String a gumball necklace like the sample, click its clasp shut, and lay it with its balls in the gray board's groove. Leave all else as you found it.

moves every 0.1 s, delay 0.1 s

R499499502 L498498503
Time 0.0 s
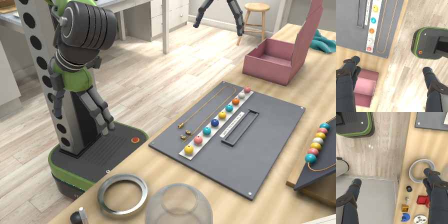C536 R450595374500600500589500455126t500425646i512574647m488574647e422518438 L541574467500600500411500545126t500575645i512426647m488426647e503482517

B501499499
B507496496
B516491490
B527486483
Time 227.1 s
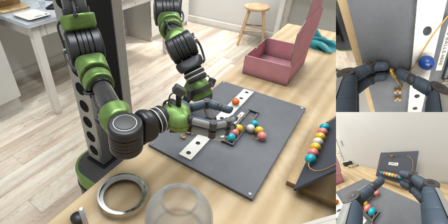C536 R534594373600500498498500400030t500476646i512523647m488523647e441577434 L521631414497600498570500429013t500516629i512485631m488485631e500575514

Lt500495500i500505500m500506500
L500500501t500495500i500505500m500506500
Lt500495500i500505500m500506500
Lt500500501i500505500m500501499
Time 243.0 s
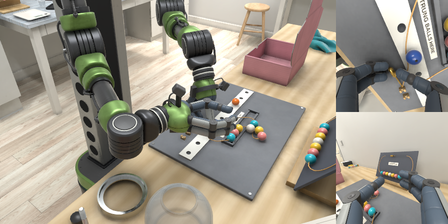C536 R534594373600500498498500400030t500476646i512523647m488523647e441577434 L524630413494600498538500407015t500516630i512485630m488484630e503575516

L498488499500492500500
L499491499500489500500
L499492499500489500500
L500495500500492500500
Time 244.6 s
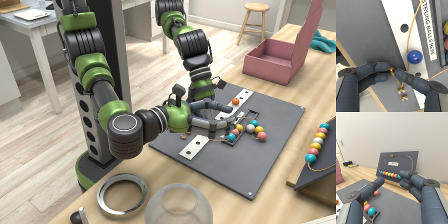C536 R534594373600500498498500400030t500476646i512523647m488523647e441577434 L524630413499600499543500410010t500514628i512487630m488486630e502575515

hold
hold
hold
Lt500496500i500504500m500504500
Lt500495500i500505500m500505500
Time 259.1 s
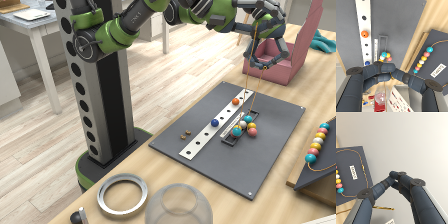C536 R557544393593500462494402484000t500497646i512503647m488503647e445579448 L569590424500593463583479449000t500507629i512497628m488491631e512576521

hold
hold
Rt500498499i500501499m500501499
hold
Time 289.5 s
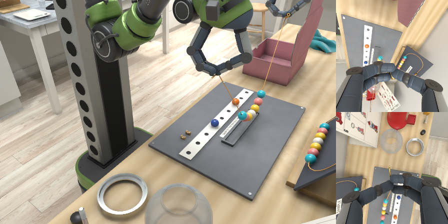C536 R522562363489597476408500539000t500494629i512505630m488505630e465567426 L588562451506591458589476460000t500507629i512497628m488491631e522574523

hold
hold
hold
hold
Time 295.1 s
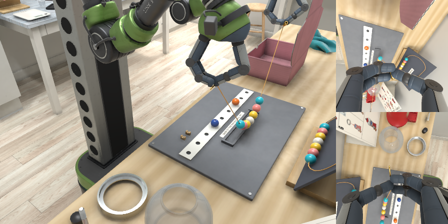C536 R522568363489597476408500539000t500494629i512505630m488505630e462569428 L588568451506591458589476460000t500507629i512497628m488491631e519576526

R498512500 L499511500
R498511500 L499510501
R498509500 L498509501
R499507501500500499500 L498508501
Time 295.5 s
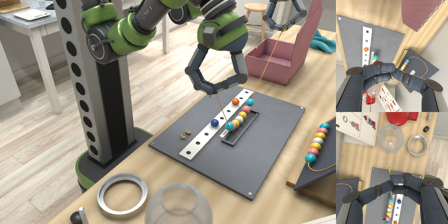C536 R521572363489597476408499539000t500494629i512505630m488505630e461571429 L588572450506591458589476460000t500507629i512497628m488491631e517576527

R500506501 L499506500
R499505501 L499505500
R499504501 L500503500
L499502501
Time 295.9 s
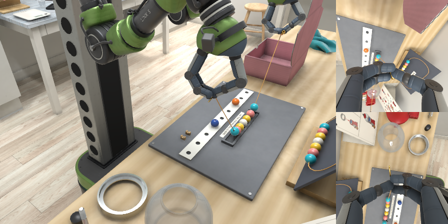C536 R521574363490597476408500539000t500494629i512505630m488505630e459571430 L587575450505591458589476460000t500507629i512497628m488491631e516577528

hold
hold
Ri500491494
hold
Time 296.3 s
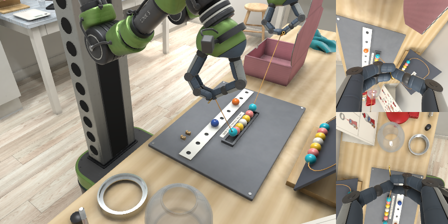C536 R521575363490597476408500539000t500494629i512505630m488505630e459572431 L587575450506591458589476460000t500507629i512497628m488491631e515577529

hold
hold
hold
hold
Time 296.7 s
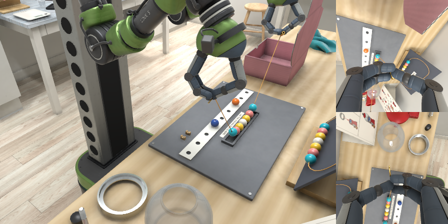C536 R521575363490597476408500539000t500494629i512505630m488505630e459572431 L587575450506591458589476460000t500507629i512497628m488491631e515577529

hold
hold
R499497500 L499497500
R499495500 L499495500
R498494499 L498494499
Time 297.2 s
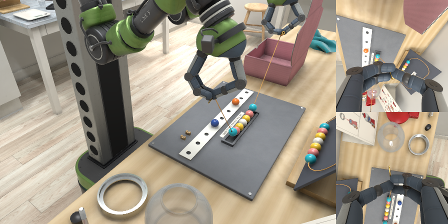C536 R521575363490597476408500539000t500494629i512505630m488505630e459572431 L587575450506591458589476460000t500507629i512497628m488491631e515577528

R497494498 L497494498
R496496497 L497496497
R496498497 L497498497
L497499498
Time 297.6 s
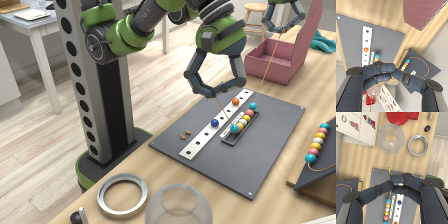C536 R521573362490597476408500539000t500494629i512505630m488505630e459571430 L587573450506591458589476460000t500507629i512497628m488491631e516577528

R498500499 L497500499
R499502500 L498502500
R499504500 L499504501
R499506501 L500506501
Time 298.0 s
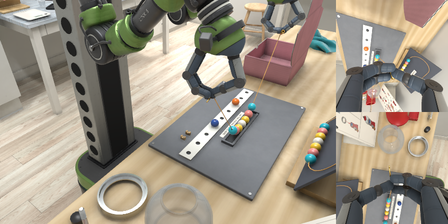C536 R520573361490597476408500539000t500494629i512505630m488505630e459571429 L586573449506591458589476460000t500507629i512497628m488491631e516577527

R499507501 L500507501
R499509501 L499509501
R499510501 L499510501
R499511501 L499511501
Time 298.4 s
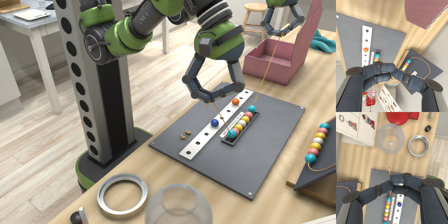C536 R520576361490597476408500539000t500494629i512505630m488505630e458572430 L586576449506591458589476460000t500507629i512497628m488491631e515577528

R499511501 L499511501
R499511501 L499511501
R499510501 L499511501
R499509501 L500509500
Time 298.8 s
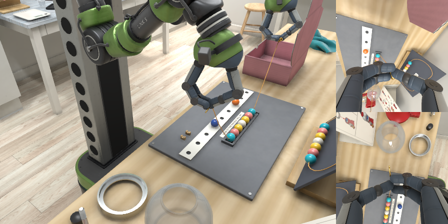C536 R520580361490597476408500539000t500494629i512505630m488505630e457573432 L586580449505591458589476460000t500507629i512497628m488491631e513578530

R500507500 L500508501
L499505501
hold
R499500501
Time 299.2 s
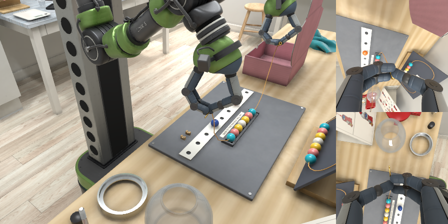C536 R520583361490597476408500539000t500494629i512505630m488505630e456573433 L586583449506591458589476460000t500507629i512497628m488491631e512578531

R499500501
hold
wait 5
R502500504494490504500
R505500508488481508500
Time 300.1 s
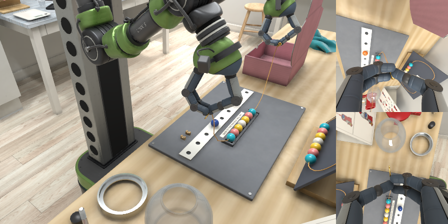C536 R520583361490597476408500539000t500494629i512505630m488505630e456573433 L586583449506591458589476460000t500507629i512497628m488491631e512578531

R508501511483473511500
R509501513481470512500
R509501512481470512500
R508502512481470511500
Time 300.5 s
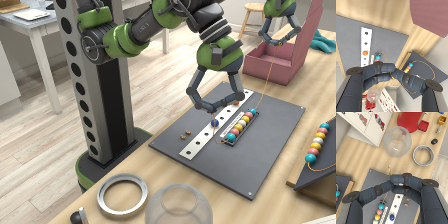C536 R522583363488590459401494516000t500494629i512505630m488505630e454575437 L586583449506591458589476460000t500507629i512497628m488491631e512578531

R508501511481470511500
R507502512480470510500
R507502511479470510500
R507502512479471510500 L499499500
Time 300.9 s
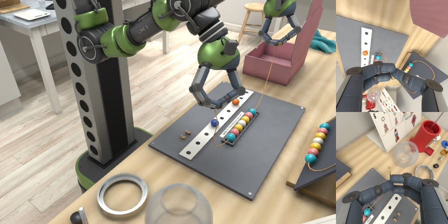C536 R525584366495578437403481484000t500494629i512505630m488505630e449577443 L586583449506591458589476460000t500507629i512497628m488491631e512578531

R507502511478471510500 L495498495501502501500
R507502511478471509500 L490497488503503502500
R507502510478471509500 L484497481505504504500
R507502510477472509500 L480496476507505505500
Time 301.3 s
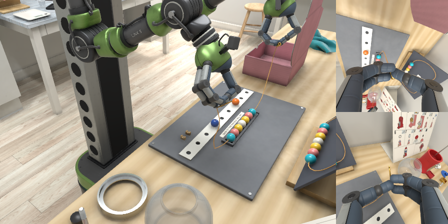C536 R528584370511560421416463460000t500494629i512505630m488505630e441579450 L585583447504591459588477459000t500507629i512497628m488491631e513578530

R507503510477472508500 L478496474508506505500
R507503510476472508500 L477497473508506505500
R507503510476472508500 L477498474508506505500
R507502510475473508500 L477499474507506506500
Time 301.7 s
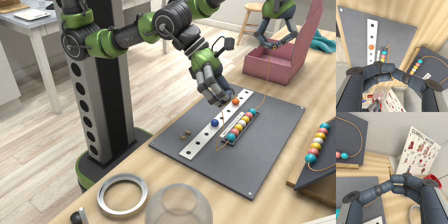C536 R531585372532541415435444448000t500494629i512505630m488505630e433580455 L578582439497594467587486452000t500507629i512497628m488491631e516576523

R506502510475473508500 L477501474507506506500
R506503510474473507500 L476503474507506506500
R506503510474473507500 L476504475508506505500
R506504510473474507500 L476505475508506505500
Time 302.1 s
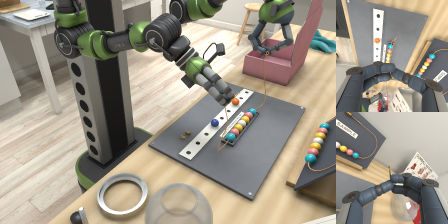C536 R534585375555521420458424451000t500494629i512505630m488505630e427580459 L570583431489596476584496445000t500507629i512497628m488491631e518573515

R506503510473475507500 L476507476508507506500
R506504511473475507500 L476509476507506506500
R505504511472475507500 L477510477507506506500
R505504511472475507500 L477512477507506505500
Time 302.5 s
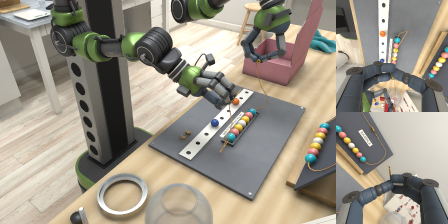C536 R537586379576505435477409467000t500494629i512505630m488505630e424580462 L562585423481597486579507440000t500507629i512497628m488491631e519569507

R504504511471476507500 L477512478507506505500
R504504511471476507500 L477514479507506505500
R504505511471477507500 L477515479508506506500
R504505511471477507500 L478517480508506506500
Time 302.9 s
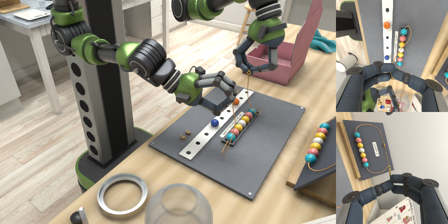C536 R539588383591494459491401493000t500494629i512505630m488505630e424580463 L555589415475597496574516435000t500507629i512497628m488491631e519566500

R504506513473480506500 L478518481507506506500
R504507515476483505500 L479517483507506505500
R503508517484489504500 L482514486505505504500
R502507517 L486511490504504503500
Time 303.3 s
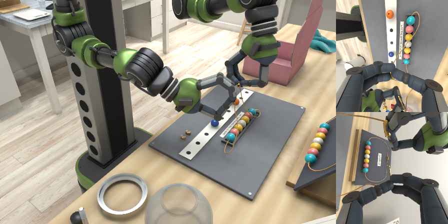C536 R541590387598492484496403523000t500494629i512505630m488505630e425580462 L547595409469595507568527432000t500507629i512497628m488491631e519561493

R501505513 L492506494502502502500
R500502508499499500500
L499500500
hold
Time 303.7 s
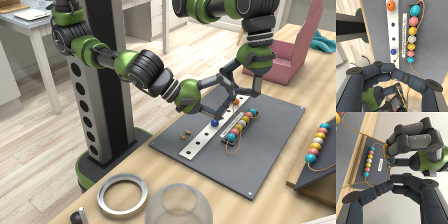C536 R542592391599494489497405530000t500494629i512505630m488505630e424580463 L544598406466593512565532431000t500507629i512497628m488491631e519559490

hold
hold
hold
hold
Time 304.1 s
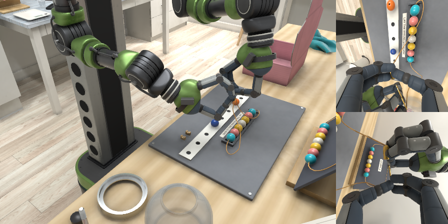C536 R542592391599493490497405530000t500494629i512505630m488505630e424580463 L544598406466593512565532431000t500507629i512497628m488491631e519559490

hold
hold
hold
hold
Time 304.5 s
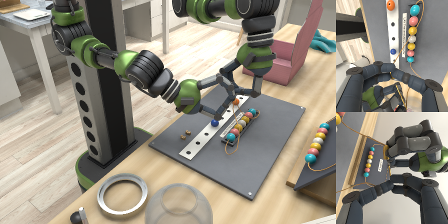C536 R542592391599493490497405530000t500494629i512505630m488505630e424580463 L544598406466593511565532431000t500507629i512497628m488491631e519559490

hold
hold
hold
hold
hold
